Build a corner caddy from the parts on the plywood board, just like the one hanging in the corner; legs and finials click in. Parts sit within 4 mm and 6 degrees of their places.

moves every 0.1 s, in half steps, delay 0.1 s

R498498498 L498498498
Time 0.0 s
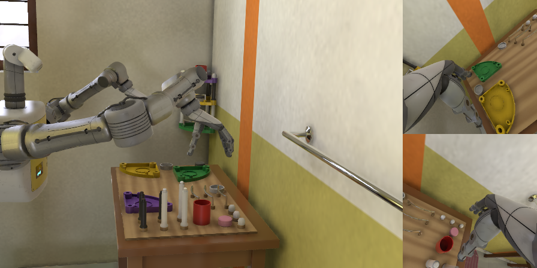C513 R506610646500600500600500506104t509490633i525612635m507613635r489613631e451572562 L436615786500600500400500494104t509510633i525388635m506387635r489387631e339613804

hold
L504498496
L511502493498500500500e514504503
L519504490496500498500e520510502
L527508487494500499500e526510502
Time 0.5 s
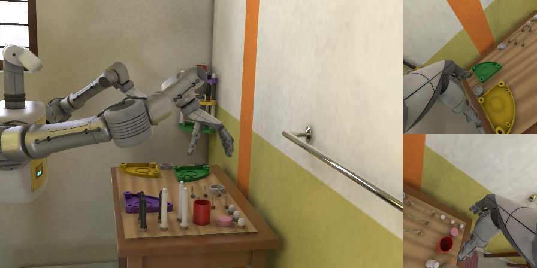C513 R506610646500600500600500506104t509490633i525612635m507613635r489613631e451572562 L437616785500600499400500494104t509510633i525388635m506387635r489387631e340613804

L537508482492502499500e538506500
L544510476492502499500e550510499
L551510471490502499500e552508501
L559512466490502499500e562512498
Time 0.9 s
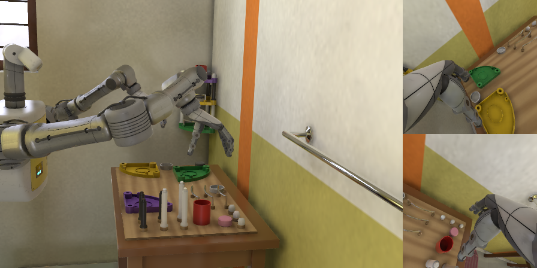C513 R506610646500600500600500506104t509490633i525612635m507613635r489613631e451571562 L446618781500600493400499495104t509510633i525388635m506387635r489387631e348615805

L565510462490502499500e566506498
L570506457492502499500e574502495
L572506451494502501500e580500492
L575502447494502499500e579492490
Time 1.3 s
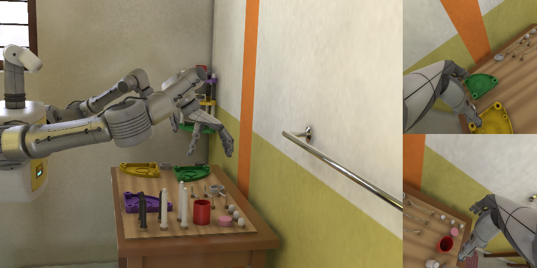C513 R506610646500600500600500506104t509490633i525612635m507613635r489613631e451572562 L460621773498599487400498497104t509510633i525388635m506387635r489387631e361615804

L575498445496502498500e581488486
L573496443498502500500e581482484
L571490443500502500500e579474482
L567488445504502498500e573470481
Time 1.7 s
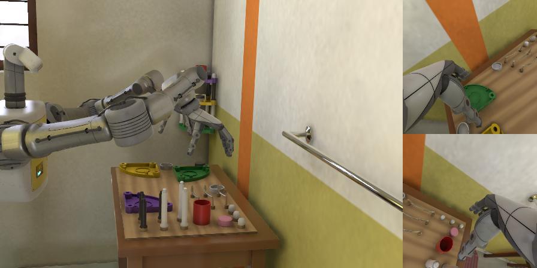C513 R506610646500600500600500506104t509490633i525612635m507613635r489613631e451571562 L476621762496599485400496498104t509510633i525388635m506387635r489387631e378612802

L563484448506500497500e568464479
L558482450506498497500e564458478
L554480455508498497500e556454479
Re502506504 L549476461508498495500e550452477
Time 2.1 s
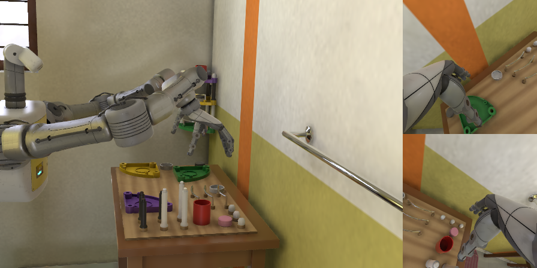C513 R506610646500600500600500506104t509490633i525612635m507613635r489613631e451571562 L489618752496599489400495498104t509510633i525388635m506387635r489387631e392604798

L541476470508498495500e540456480
L536474475508496495500e534456481
L530476479510496495500e530458481
L523478484510496495500e528470481
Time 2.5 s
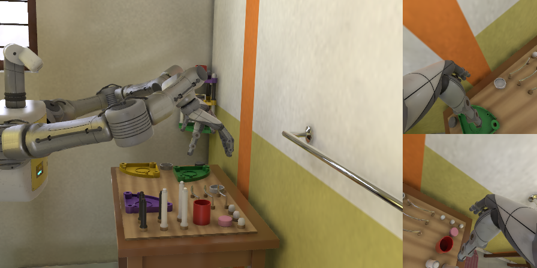C513 R506611646500600500600500506104t509490633i525612635m507613635r489613631e452571562 L498614747498600495400497496104t509510633i525388635m506387635r489387631e401593794

L519480488e519470486
L513486491504498498500e515478489
L508488495504498498500e513488491
L504492496e511498493
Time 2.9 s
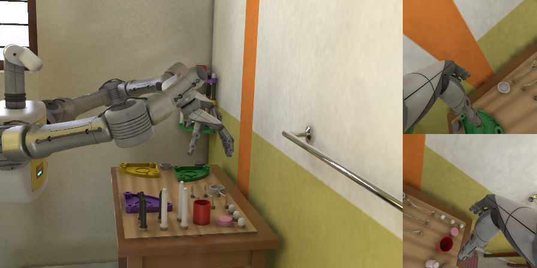C513 R506610646500600500600500506104t509490633i525612635m507613635r489613631e451571562 L502611745499600499400499494104t509510633i525388635m506387635r489387631e404587791

Le508498495
hold
hold
hold
hold
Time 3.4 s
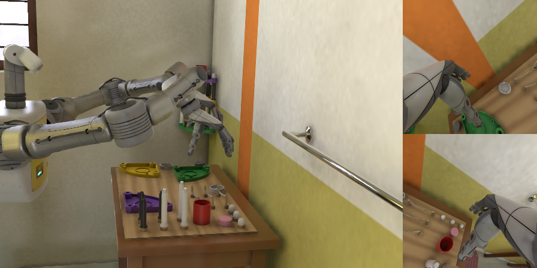C513 R506610646500600500600500506104t509490633i525612635m507613635r489613631e451571562 L503610745500600500400500494104t509510633i525388635m506387635r489387631e405586791

L496496498
L496494496
hold
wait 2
B499502502
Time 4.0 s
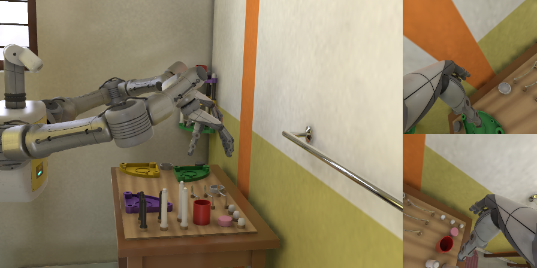C513 R506610646500600500600500506104t509490633i525612635m507613635r489613631e451571562 L502610745500600500400500494104t509510633i525388635m506387635r489387631e405585791

B492509509
B481520521
B471530531
B466535537
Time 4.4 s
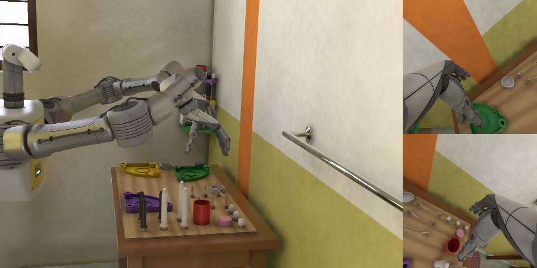C513 R501611656499600500599501510104t509490633i525612635m507613635r489613631e450571569 L494610755499600500401499490104t509510633i525388635m506387635r489387631e397585796

B467534535
B475526528
B487515516
hold
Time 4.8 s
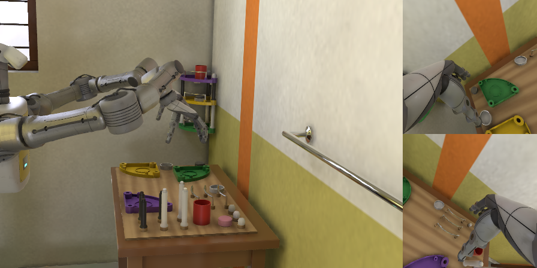C513 R485610685500600499598500519104t509490633i525612635m507613635r489613631e443571592 L469610783500600499402500481104t509510633i525388635m506387635r489387631e369585813

hold
hold
hold
hold
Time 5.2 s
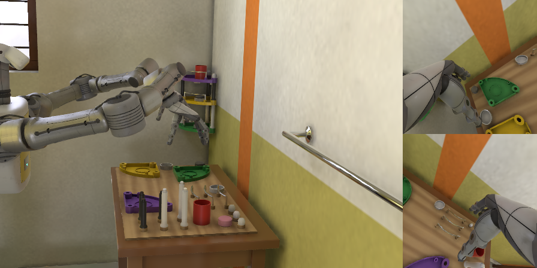C513 R486611684500600500598500519104t509490633i525612635m507613635r489613631e443572594 L470610782500600500402500480104t509510633i525388635m506387635r489387631e367586814

hold
hold
hold
hold
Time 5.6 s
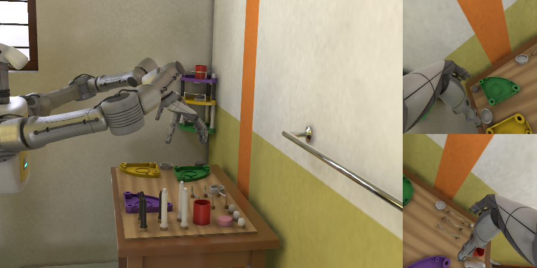C513 R486610685500600500598500520104t509490633i525612635m507613635r489613631e443572595 L469610782500600499402500480104t509510633i525388635m506387635r489387631e367586815

hold
hold
R496500500502500502500
R490502505509502505500
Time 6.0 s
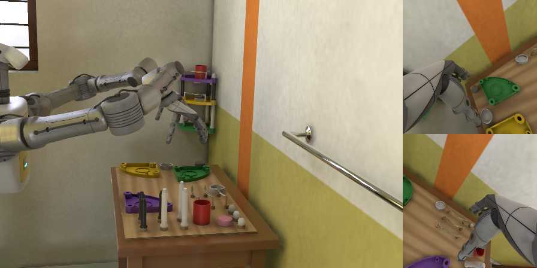C513 R486610685500600500598500520104t509490633i525612635m507613635r489613631e443571595 L469610782500600499402500480104t509510633i525388635m506387635r489387631e367585815

R483504512517504508500e501510494
R474504521523504514500e499506490
R466504527530506521500e499508488
R459500534539510528500e500516484
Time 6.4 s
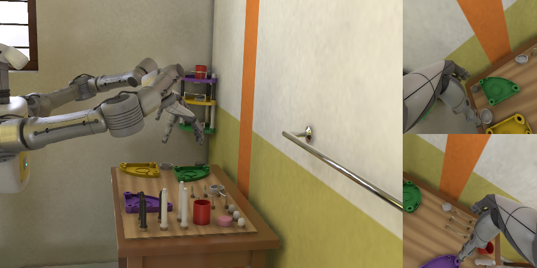C513 R481611689492599513598506517104t509490633i525612635m507613635r489613631e443572593 L469610782500600499402500480104t509510633i525388635m506387635r489387631e367586815

R451496537545514534500e500518480
R444486542552518541500e500522476
R440474544559522551500e497522472
R442460544564528562500e497526470
